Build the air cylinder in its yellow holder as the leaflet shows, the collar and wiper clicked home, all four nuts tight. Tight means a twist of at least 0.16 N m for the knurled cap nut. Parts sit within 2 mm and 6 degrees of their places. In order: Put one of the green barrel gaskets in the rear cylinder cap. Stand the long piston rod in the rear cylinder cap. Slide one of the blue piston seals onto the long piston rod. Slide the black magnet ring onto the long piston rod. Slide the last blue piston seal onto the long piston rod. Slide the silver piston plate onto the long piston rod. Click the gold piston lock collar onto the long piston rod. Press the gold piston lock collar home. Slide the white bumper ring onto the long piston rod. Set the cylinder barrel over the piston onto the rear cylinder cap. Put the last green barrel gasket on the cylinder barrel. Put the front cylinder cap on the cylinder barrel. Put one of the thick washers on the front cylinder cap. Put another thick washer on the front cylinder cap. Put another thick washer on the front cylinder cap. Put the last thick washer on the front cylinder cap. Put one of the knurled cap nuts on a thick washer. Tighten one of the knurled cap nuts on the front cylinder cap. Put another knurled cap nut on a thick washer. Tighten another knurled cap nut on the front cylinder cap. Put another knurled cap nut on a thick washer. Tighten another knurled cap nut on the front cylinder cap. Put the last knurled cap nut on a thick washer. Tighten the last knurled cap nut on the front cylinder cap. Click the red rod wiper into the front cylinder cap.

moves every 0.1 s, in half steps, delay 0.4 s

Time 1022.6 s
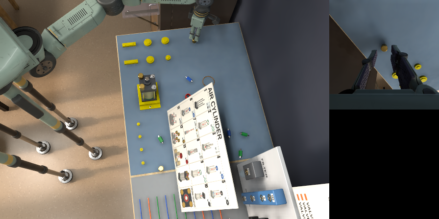C571 R543766435500600500462500408035e453711436

hold
hold
hold
R500500500e497510503
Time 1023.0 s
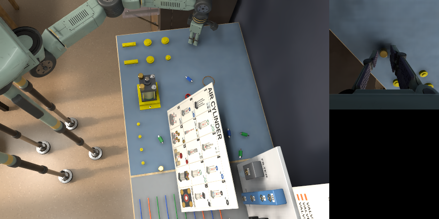C571 R543772435500600500462500408024e453714436

Re499526507
Re500540506
Re503552503
Re504558501
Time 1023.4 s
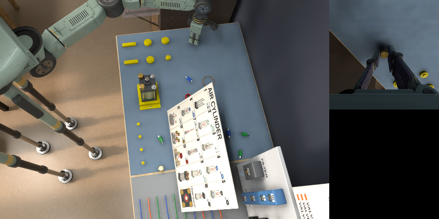C571 R543772435500600500462500408020e453715437

Re504560501
Re504564501
R500496500
R500484500
R487472499499496499500e496556513
R456462493500486500500
R422466496500474500500
R400468493500468500500
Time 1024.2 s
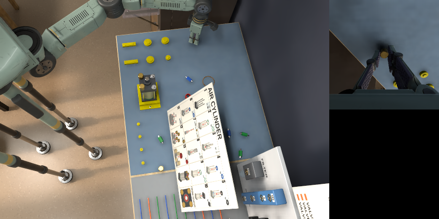C571 R543771435500600500462500408020e453715437

R391480496499466501500
R385486502499464504500
R387488509497466503500
R387488512497466503500
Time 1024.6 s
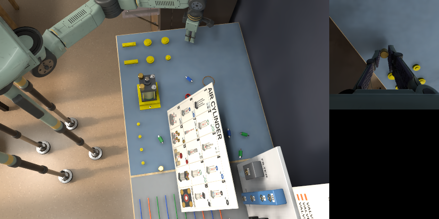C571 R530764433501600500476501403020e443723448

R386488516499464501500
R384488518500464503500e429584526
R388490519499466504500e432580520
R391494522499464504500e415530523
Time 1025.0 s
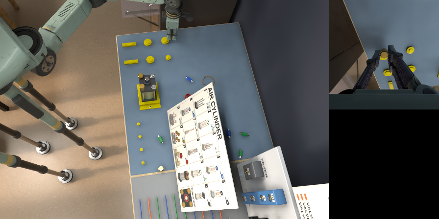C571 R507761435501600500500500400020e424725461

R387488523500464503500e398492526
R386488522499466501500e393492520
R387490523497466503500e391492513
R390490523499466504500e393490506
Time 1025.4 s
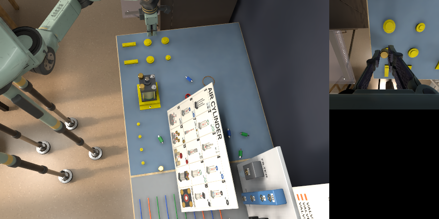C571 R487759438501600500522500403020e406736467

R388490522500466503500e385490499
R388490522499466501500e383490491
R388488522499464501500e383492482
R387488523499464501500e378490472
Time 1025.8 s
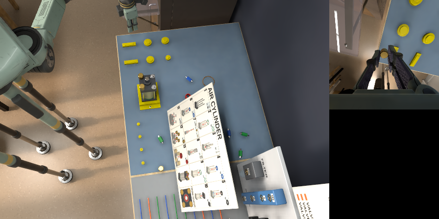C571 R463757442501600500546500411020e383735470

R386488522500464503500e375490464
R388490522497466503500e382490454
R388490522497466503500e384490444
R388490522499466501500e384490433
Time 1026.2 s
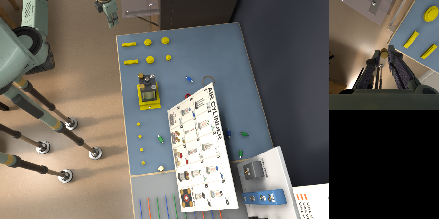C571 R440754447501600500566500425020e358733466

R388488522501466501500e389488424
R388488522500466503500e392486416
R388490522499466501500e406486410
R390490523499466501500e412486404
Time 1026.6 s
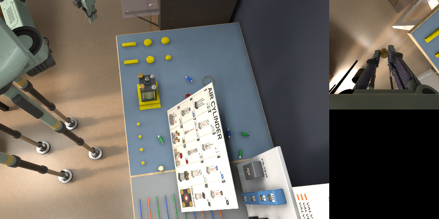C571 R417752451501600500583499444020e333732455

R391488522499466501500e423488404
R391488522500466503500e432462396
R404490520501470501500e444460403
R424492515501476501500e464490437
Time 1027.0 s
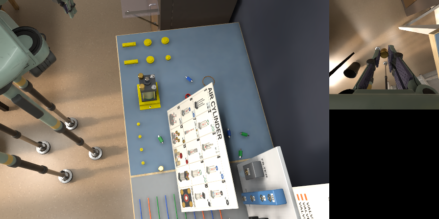C571 R394750456501600500594499466020e313729436

R451496510500484500500e486516472
R477498506e496512490
Re500504500
hold
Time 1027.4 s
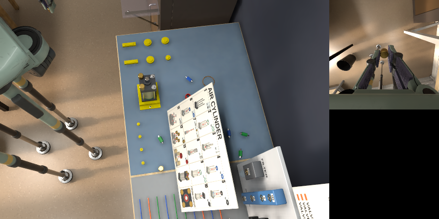C571 R372748460500600500599499488020e301725417

hold
hold
hold
B500499499
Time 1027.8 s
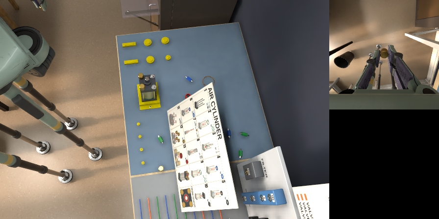C571 R368747461500600500600500493019e301727416

B500496497
B499492495
B499488492
B499485489
B499481487
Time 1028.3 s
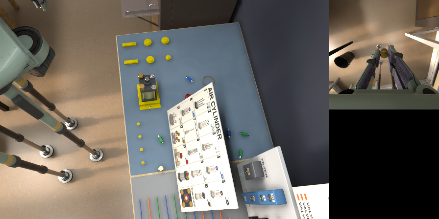C571 R369747460500600500600500492019e301727415

B498478485
B498475483
B497472480
B497469479
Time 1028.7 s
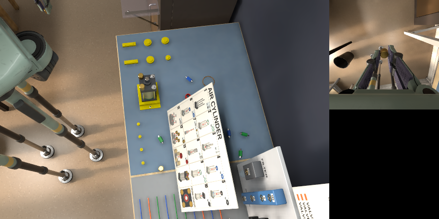C571 R376747455500600500599500490019e307727412

B497466477
B497464475
B496462473
B496459471
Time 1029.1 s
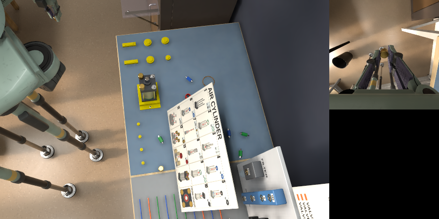C571 R391747441500600500599500483019e318727404

B496459471
B496456470
B496455469
B495454468
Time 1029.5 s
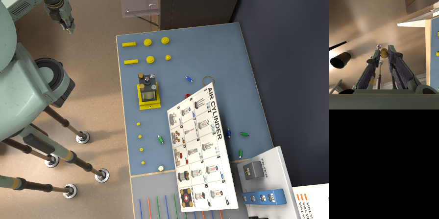C571 R406747426500600500597500477019e332727393

B495454468
B495453467
B496454468
B495454468
